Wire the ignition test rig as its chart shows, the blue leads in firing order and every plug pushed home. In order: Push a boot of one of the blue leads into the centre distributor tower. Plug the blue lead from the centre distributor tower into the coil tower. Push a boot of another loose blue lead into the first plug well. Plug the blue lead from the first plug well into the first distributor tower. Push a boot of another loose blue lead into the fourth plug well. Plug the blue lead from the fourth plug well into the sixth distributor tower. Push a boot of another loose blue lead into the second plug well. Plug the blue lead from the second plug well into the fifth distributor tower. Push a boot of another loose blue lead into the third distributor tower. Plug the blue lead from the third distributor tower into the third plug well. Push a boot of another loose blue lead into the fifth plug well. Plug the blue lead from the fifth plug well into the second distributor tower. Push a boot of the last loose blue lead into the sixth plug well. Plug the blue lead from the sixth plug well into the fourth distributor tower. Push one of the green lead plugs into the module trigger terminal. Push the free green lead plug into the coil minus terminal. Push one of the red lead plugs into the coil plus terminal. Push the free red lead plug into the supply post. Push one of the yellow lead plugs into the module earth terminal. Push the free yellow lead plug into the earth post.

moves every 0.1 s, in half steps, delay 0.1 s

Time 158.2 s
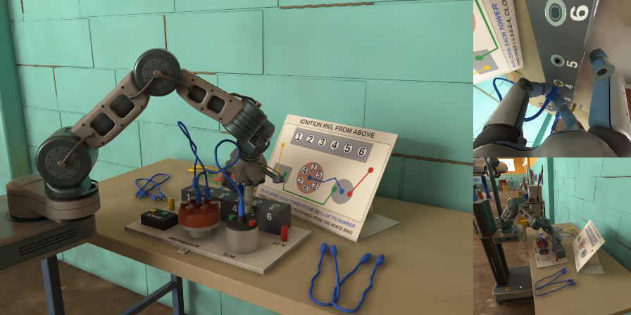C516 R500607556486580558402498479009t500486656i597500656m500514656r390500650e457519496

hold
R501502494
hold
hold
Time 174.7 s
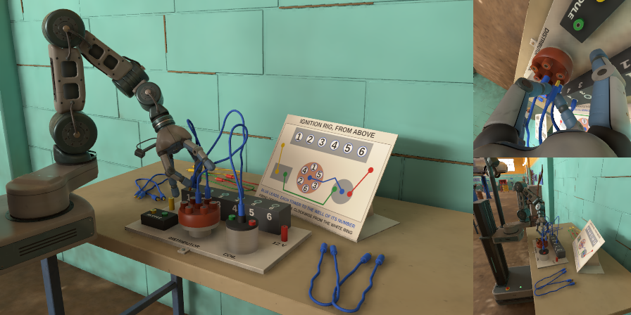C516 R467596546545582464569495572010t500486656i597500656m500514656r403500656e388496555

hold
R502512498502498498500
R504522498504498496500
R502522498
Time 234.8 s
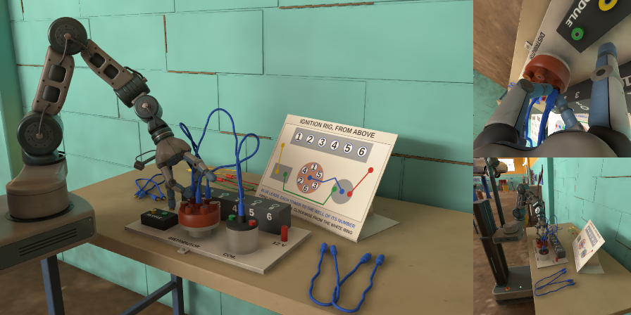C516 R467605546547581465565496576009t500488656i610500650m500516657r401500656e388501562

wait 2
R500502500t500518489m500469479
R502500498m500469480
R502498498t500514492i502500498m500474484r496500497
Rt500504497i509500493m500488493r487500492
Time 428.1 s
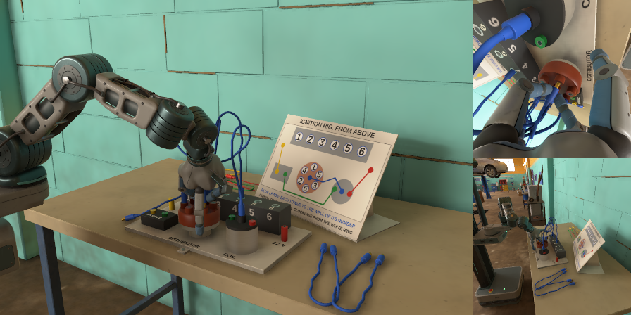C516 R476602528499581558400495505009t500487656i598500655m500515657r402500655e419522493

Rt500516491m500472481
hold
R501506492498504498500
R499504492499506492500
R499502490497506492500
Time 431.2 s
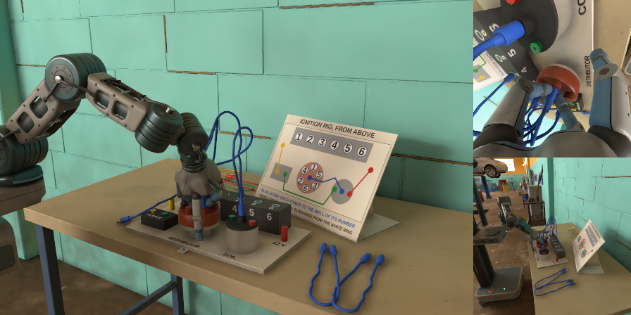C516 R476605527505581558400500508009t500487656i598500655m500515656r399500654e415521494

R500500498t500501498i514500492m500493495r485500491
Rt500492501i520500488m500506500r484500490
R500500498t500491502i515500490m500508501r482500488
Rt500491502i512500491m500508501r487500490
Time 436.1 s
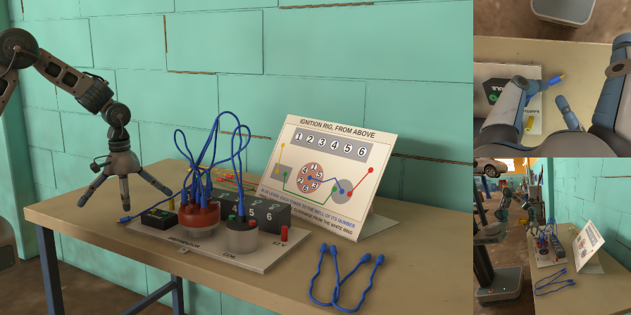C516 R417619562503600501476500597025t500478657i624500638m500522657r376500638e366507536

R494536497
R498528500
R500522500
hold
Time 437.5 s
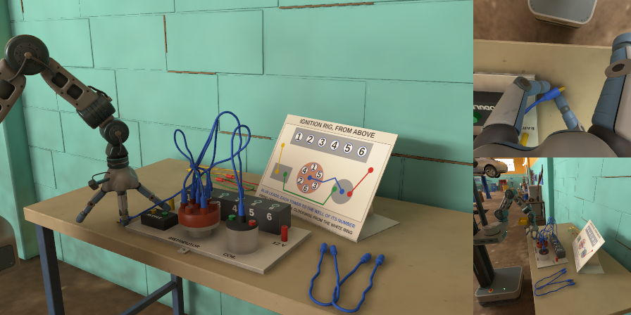C516 R415630561503600501476500597017t500483657i624500638m500518657r376500638e371511538

Rt500505500m500496500
Rt500501500m500499500
Rt500505497i499500501m500491496r501500501
Rt500510494i497500503m500483491r504500504
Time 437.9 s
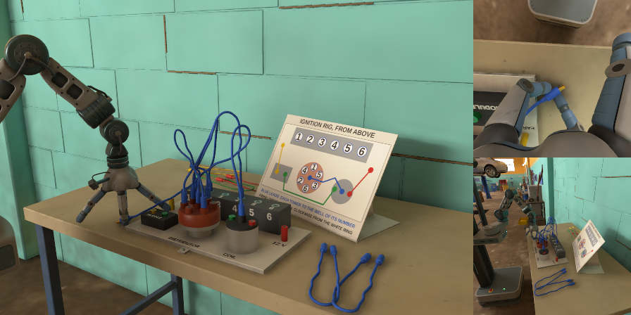C516 R415629561503600501476500597014t500485658i624500638m500518658r376500638e370511538

Rt500514491i494500505m500478486r507500506
Rt500513493i493500505m500479487r507500506
Rt500513493i493500505m500478487r507500506
Ri493500505r507500505
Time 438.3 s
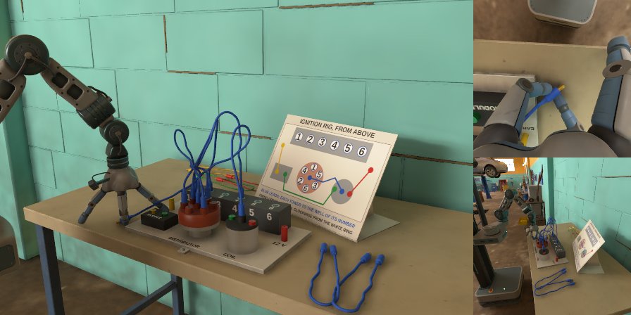C516 R415630561503600501476500597010t500486656i617500643m500516656r383500645e371511538

Ri494500504r507500505
Ri495500504r506500504
Ri495500504r507500505
R500498500i495500503r507500505
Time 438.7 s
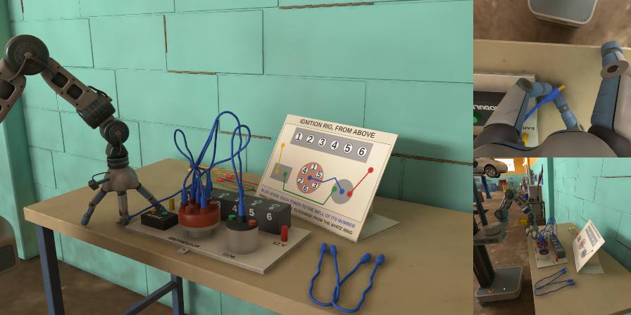C516 R415630561503600501476500597010t500486656i611500648m500516656r389500649e371511538

R498490500i494500504m500477487r506500504
R496478502500502502500t500514492i493500504m500478487r502500501
R495462506500504502500
R501448512500510500500i495500503r499500499
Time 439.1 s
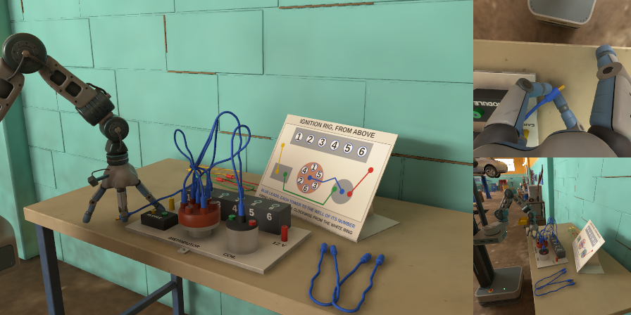C516 R415625562502600501478500597010t500487656i604500652m500516657r392500651e368509537

R510444523500524500500i495500503
R521448534500542500500
R537460548498560500500i496500502
R550472556498574500500
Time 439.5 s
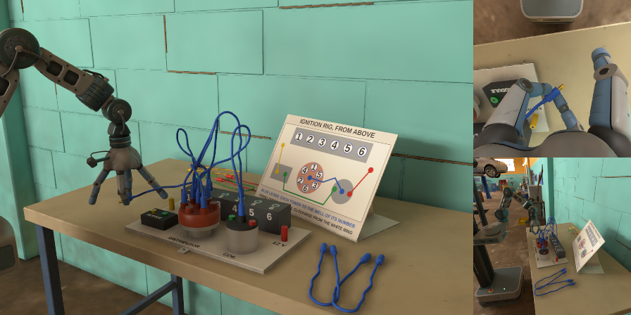C516 R419614569503600500507500600010t500487656i599500655m500516657r391500650e367508538

R557484554500574500500
R559492546502566498500
R557498536500554498500
R555504528500544498500
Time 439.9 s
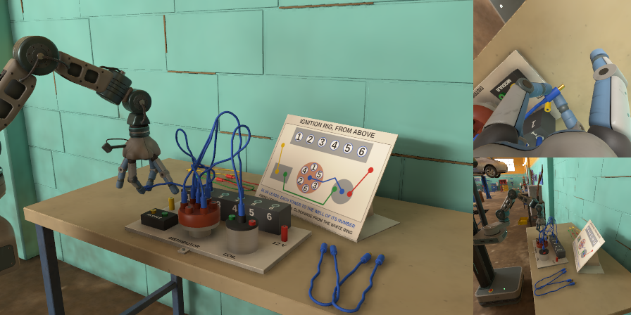C516 R429612578502600498549501587010t500487656i598500655m500516657r391500650e374512543

R556508522502534498500e540538518
R552512518502528498500e541536516
R539516512500518500500
R527518507
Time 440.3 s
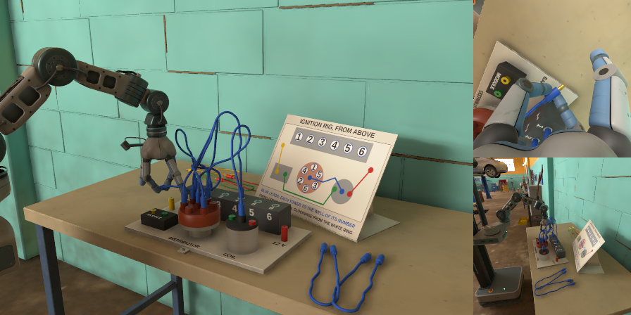C516 R441614583502600497570501572010t500487656i598500655m500516657r391500650e385520548

R514512501
R504504500502500498500
hold
hold
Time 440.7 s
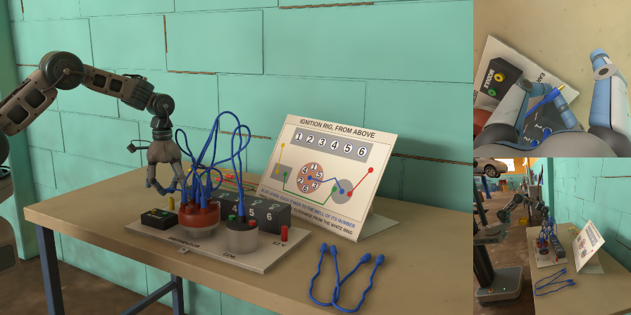C516 R443616583502600498570500571010t500487656i598500655m500516657r391500650e386522549

hold
hold
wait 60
R498506502t500516491m500475484r501500500
R498514504t500517490m500473483
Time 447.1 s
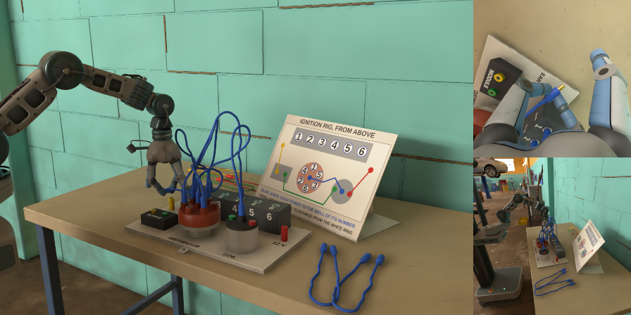C516 R443616583502600498570500571010t500487656i598500655m500516657r391500650e386522549

R495518506r502500501
R495516506m500472482r505500503
R498514504r507500504
R500514500r505500503
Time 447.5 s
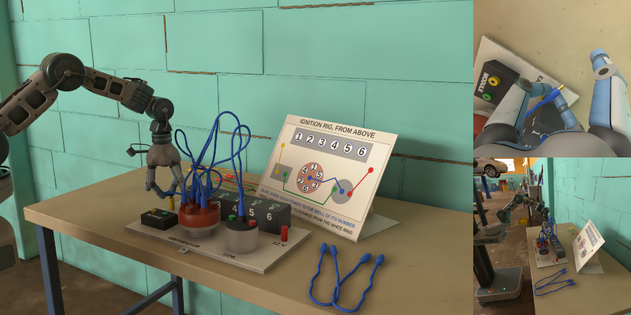C516 R442620584502600498570500571010t500487656i598500655m500515657r394500652e387523550

R502514498
R502512496r503500501
R502508496
hold
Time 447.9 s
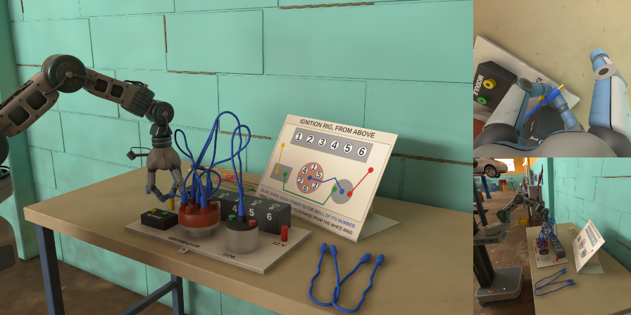C516 R442622584502600498570500571009t500487656i598500655m500516657r399500654e387524550

R502504498500500500500r503500501
R502504498
R500502498
R494494501
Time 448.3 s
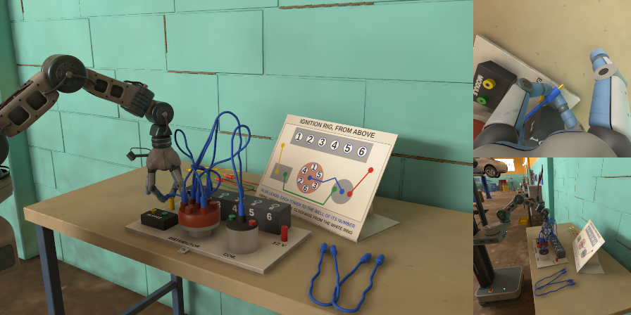C516 R442622584503600498570500571009t500487656i598500655m500516657r402500655e387524550

R483484504
R464470500500498500500
R448460493500496500500
R441456484500494500500
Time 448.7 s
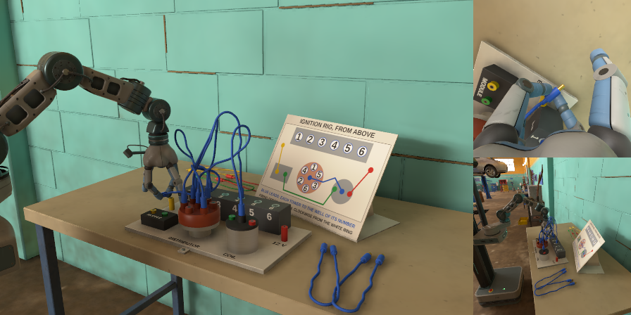C516 R437618584503600498569500572010t500487656i598500655m500516657r402500655e381519548

R440456476498494500500
R441454466498492500500
R443452454498490500500
R445452446498488500500
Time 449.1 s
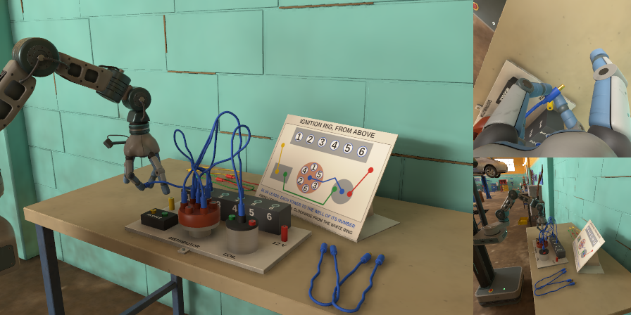C516 R424608578504600498565499576010t500487656i598500655m500516657r402500655e367509542

R450450444496490498500
R459440447
R471428451496500500500
R492418461496508500500
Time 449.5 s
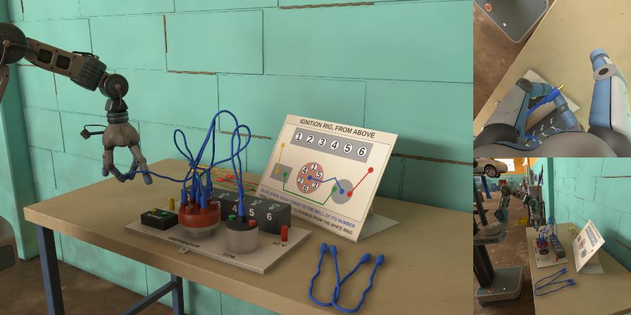C516 R415596567506600497561499579010t500487656i598500655m500516657r402500655e354501532

R509412471496518500500
R522410482496524500500
R530410487496526500500
R533412489496524500500
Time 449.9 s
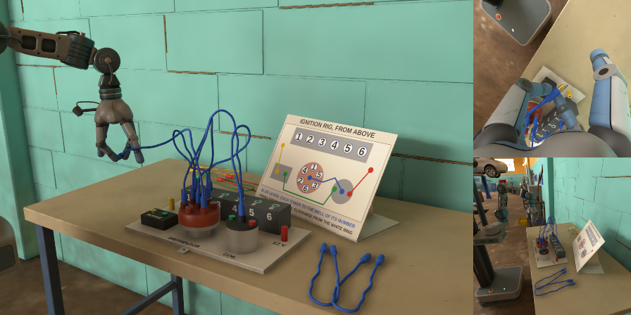C516 R417577561506600494571500571010t500487656i598500655m500516657r402500655e352499530

R531418491496524498500
R523438494498518498500
R514460497500512500500
R506482499
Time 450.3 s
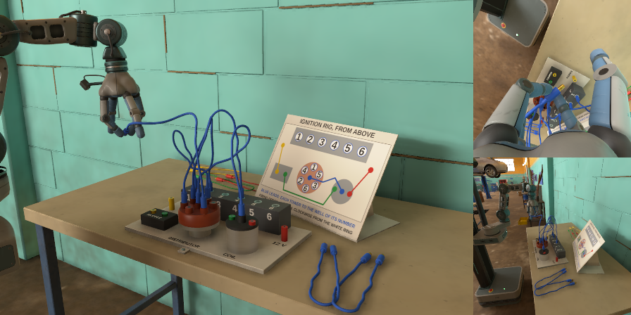C516 R422562559507599492580499560010t500487656i598500655m500516657r403500656e358499531

R504496500
hold
R500502500498502500500
hold
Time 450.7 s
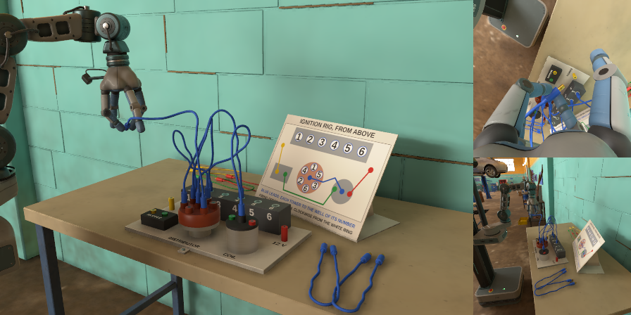C516 R422561559506599492581500559010t500487656i598500655m500516657r403500656e360499532

hold
hold
hold
hold
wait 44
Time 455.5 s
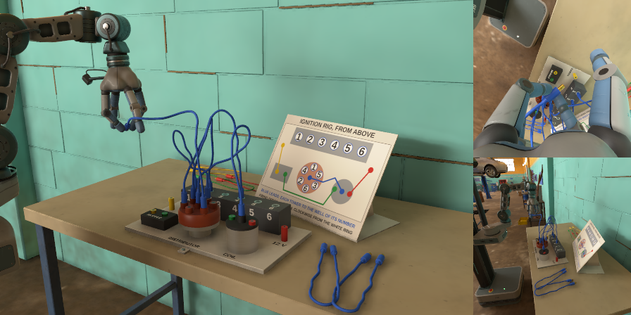C516 R422561559506599491581500558010t500487656i598500655m500516657r403500656e361499532

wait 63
B501500500
B507500500
B519500500
B533500500
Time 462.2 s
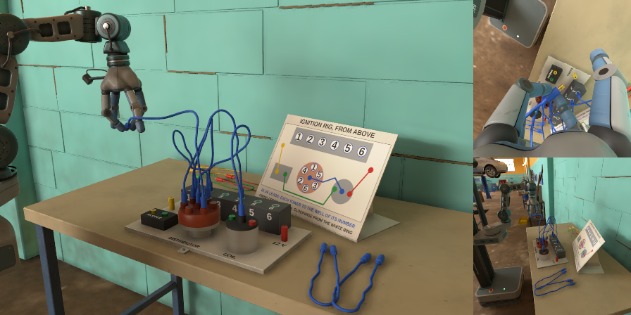C516 R424560560507599492581500558010t500487656i598500655m500516657r403500656e363499535

B545500500
B553500500
B558500500
B559500499
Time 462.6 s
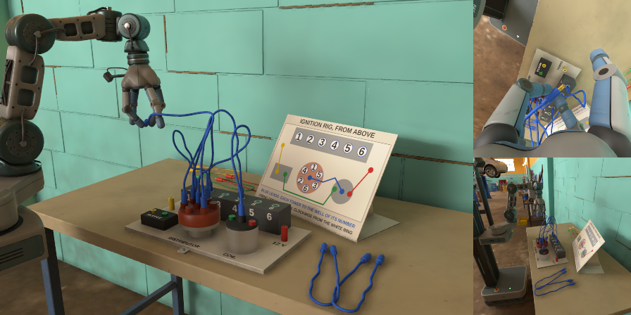C516 R438561575506599491581500558010t500487656i598500655m500516657r403500656e378499551

B557500499
B552500499
B544500500
B533500500
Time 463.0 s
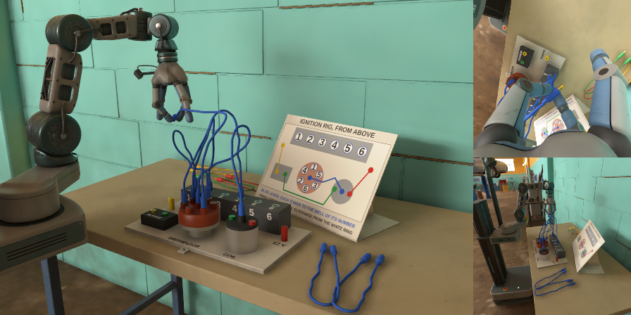C516 R454561593506599491582500558010t500487656i598500655m500516657r403500656e394499568

B519500500
hold
hold
hold
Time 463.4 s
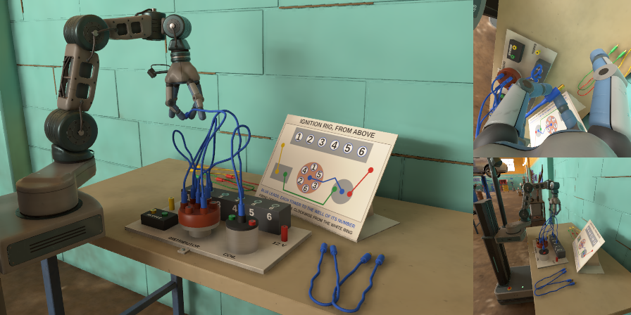C516 R459561598506599491582500558010t500487656i598500655m500516657r403500656e397499572

hold
hold
hold
hold
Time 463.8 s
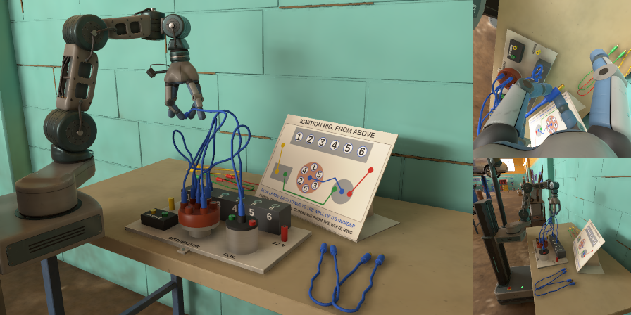C516 R459561598506599491582500558010t500487656i598500655m500516657r403500656e397499572

hold
hold
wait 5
R514506497500510500500
R533512495498520500500
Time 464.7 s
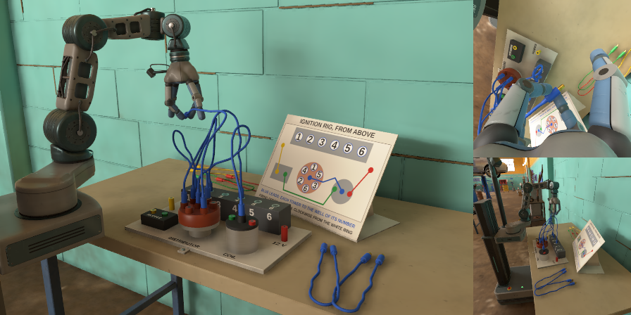C516 R459561598506599491582500557010t500487656i598500655m500516657r403500656e398499572

R559522492496536500500
R580532488496548500500
R590538485496556500500
R590542483494560499500
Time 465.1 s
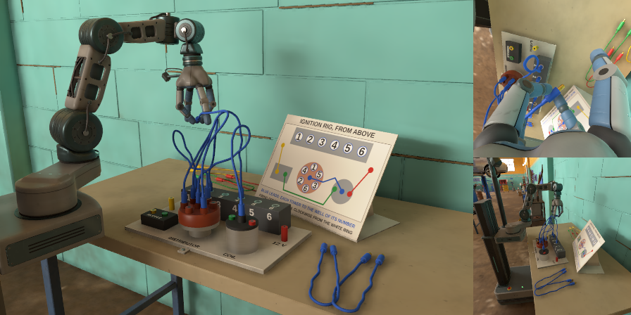C516 R470565597504599488593501536010t500487656i598500655m500516657r403500656e409502576

R585548479494560499500
R577556472496558498500
R562560468496554498500
R552566467496550500500
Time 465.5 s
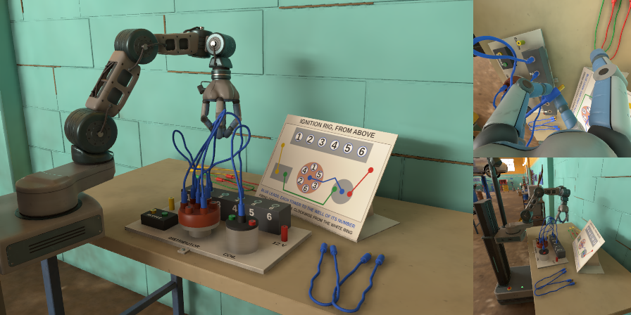C516 R489578591497598483599501487010t500487656i598500655m500516657r403500656e434513581

R546570463498548500500
R536572462498546500500
R522568464498536498500
R514562465498526498500
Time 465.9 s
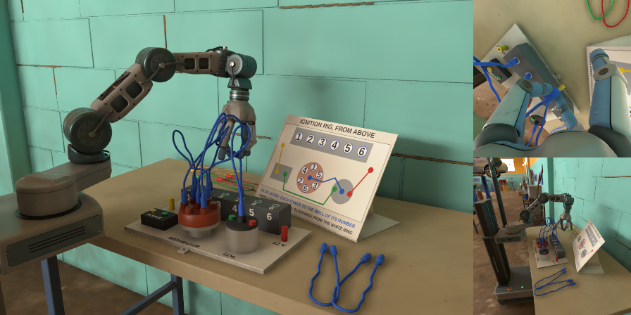C516 R497593583490598483589501454010t500487656i598500655m500516657r403500656e444527582

R501556468498516500500
R493548473498508500500e488544497
R490540479500504498500e479534494
R490530483500504498500
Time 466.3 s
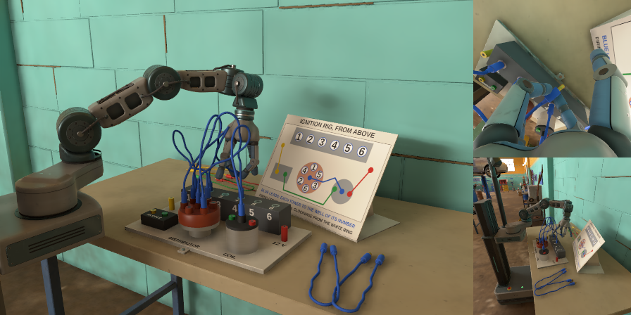C516 R498604577488598483583500445010t500487656i598500655m500516657r403500656e442537581

R495518489
hold
R500500500
hold
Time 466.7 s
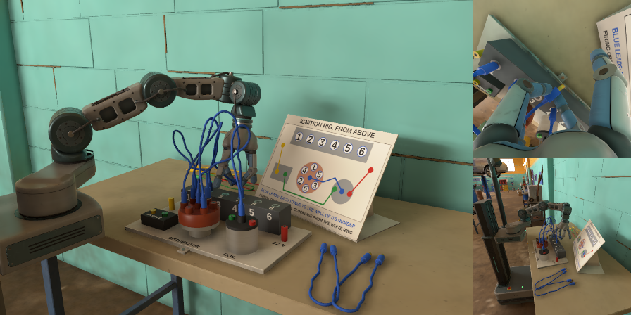C516 R497608575488598483583500444010t500487656i598500655m500516657r403500656e441539581

hold
hold
hold
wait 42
R498510500
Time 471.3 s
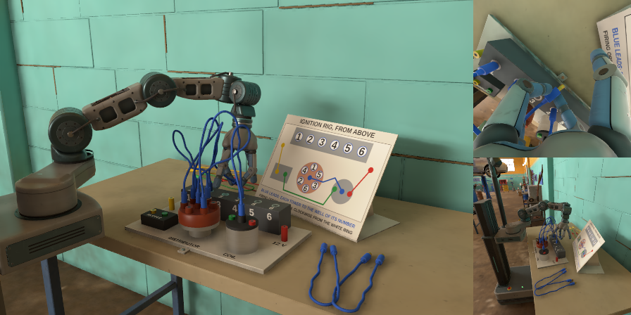C516 R497608575488598483583500444010t500487656i598500655m500516657r403500656e441539581

R498518498
R498522498
R498522496
R498520496
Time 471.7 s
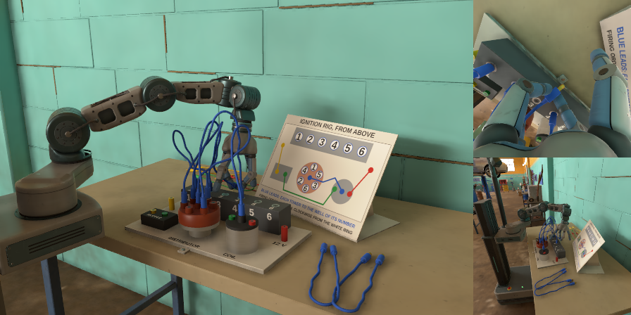C516 R496612574488598483583500444010t500487656i598500655m500516657r403500656e441544581

R498518498
R496516496
R495514493
hold
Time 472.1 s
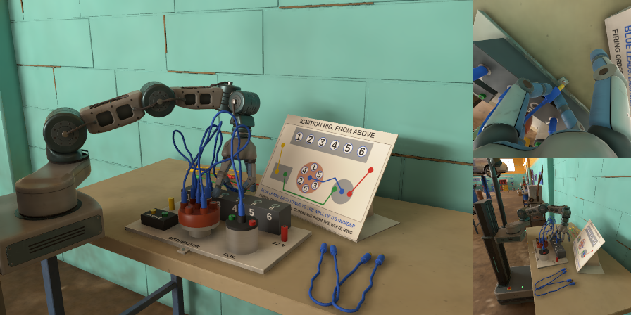C516 R496615574488598483583500444009t500487656i598500655m500516657r403500656e440547581

R497504492
hold
hold
hold
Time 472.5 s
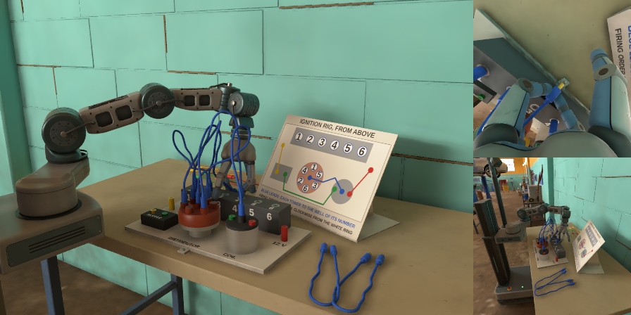C516 R496616574488598483583500444009t500487656i598500655m500515656r403500656e440547581

hold
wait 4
R498500496511500493500
R500496496517500488500
R504484502509500495500
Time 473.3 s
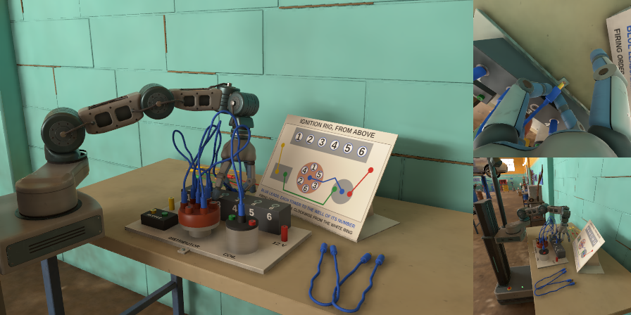C516 R496615574491599487583500444009t500487656i598500655m500515656r403500656e437551579

R509472511493500505500
R507454511481492510500
R495442506472480513500
R481442494464456514500
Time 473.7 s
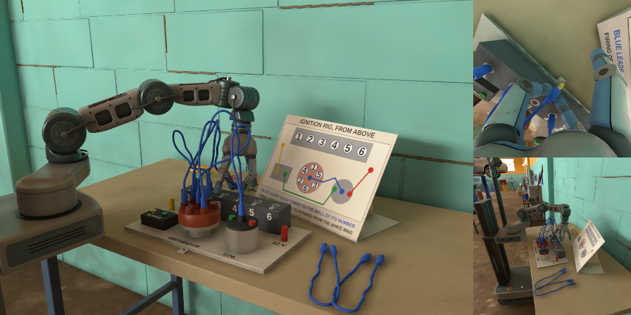C516 R497608575489597480585499448009t500487656i598500655m500515656r403500656e441535582

R472452481458438516500
R467474468458436514500
R470496457463444508500
R476510457471456505500
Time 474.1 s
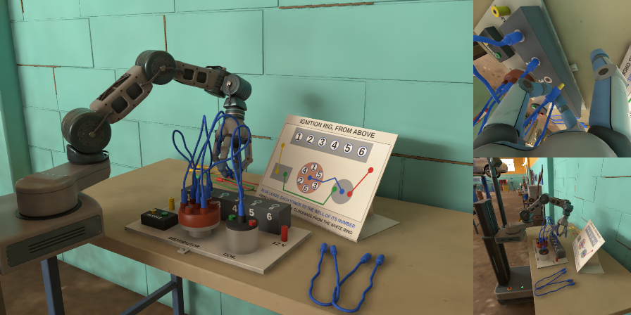C516 R491600570495586450599498487009t500487656i598500655m500515656r402500656e437522586

R483512466477468504500
R492508479486482503500
hold
hold
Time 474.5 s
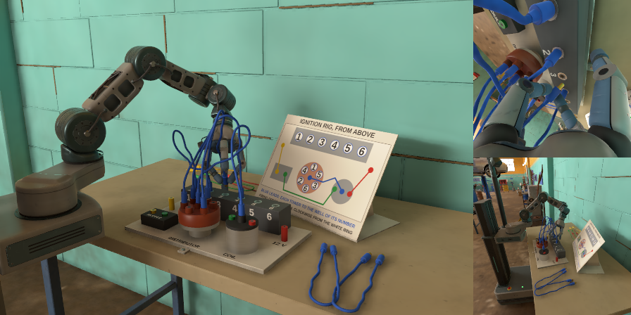C516 R489602564504579438600500507009t500487656i598500655m500515657r402500656e433521588

hold
hold
hold
hold
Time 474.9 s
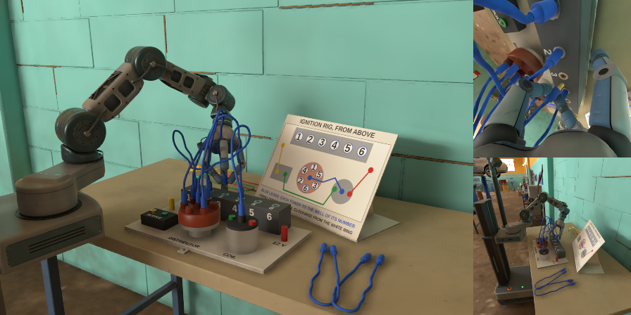C516 R489602564504578438600500506009t500487656i598500655m500515657r402500656e433521588

hold
hold
hold
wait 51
R498510496497502508500
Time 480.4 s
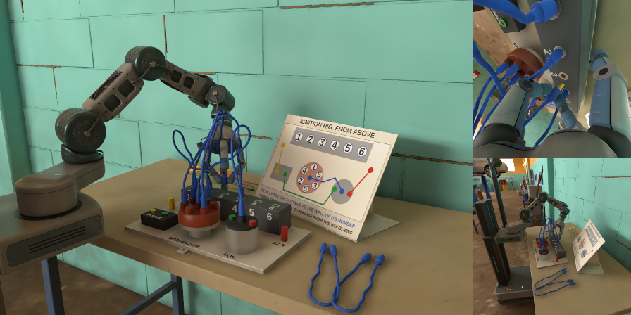C516 R489602564504578438600500506009t500487656i598500655m500515657r402500656e433521588

R499518492493504513500
R501522490491504513500
R499520494493502509500
R498516500495502506500
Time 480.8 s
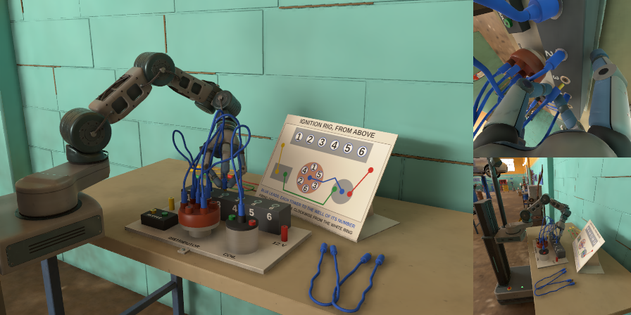C516 R488605562496575434600509504009t500487656i598500655m500515656r402500656e440526590

R500514504
R502512504
R500510502
hold
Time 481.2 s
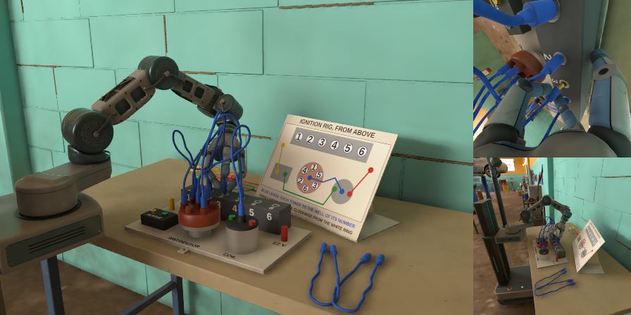C516 R488607562494574433599511503009t500487656i598500655m500515656r402500656e441528590

hold
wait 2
R500502502
R500500504
R501500506498500498500
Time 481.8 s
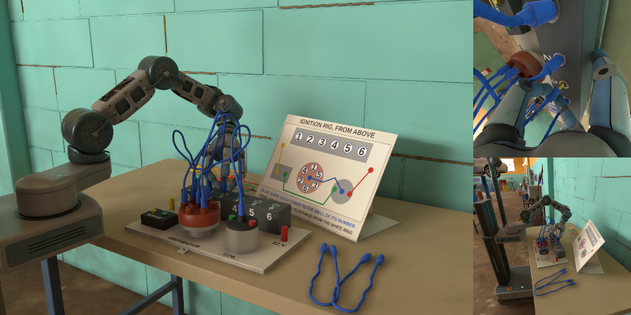C516 R488607562494574433599511503009t500487656i598500655m500515656r402500656e441528590

R501502506496500498500e504500504
R501506506e506500505
R500510504496502498500e504502504
R500508504
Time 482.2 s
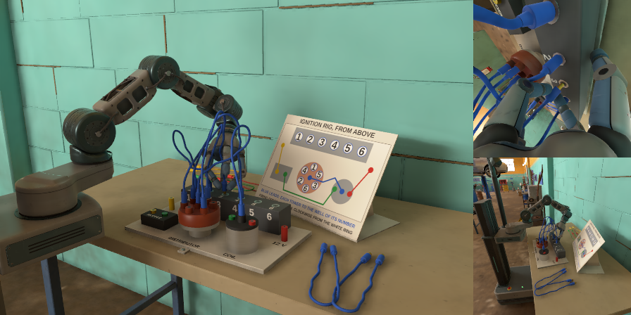C516 R488607563495573432599510503009t500487656i598500655m500515656r402500656e442528591

hold
R502506502500500498500
hold
R500504504
